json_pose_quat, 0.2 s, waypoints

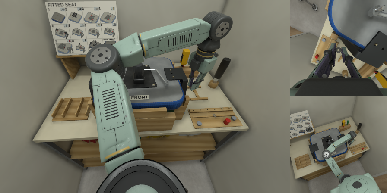R 639 -258 962, 0 -1 -100, 89 46 0, 16. Base. Head -4 47. Camera 235 -6 1329, 68 -5 -73, -7 -100 0
{"arm": {"position": [0.639, -0.258, 0.962], "rotation": [0.003, 0.519, 0.855, -0.003], "gripper": 0.016}, "base": [0.000, 0.000, 0.000], "head": [-0.069, 0.820]}

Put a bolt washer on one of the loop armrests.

{"arm": {"position": [0.652, -0.214, 0.997], "rotation": [0.003, 0.466, 0.885, -0.002], "gripper": 0.014}}
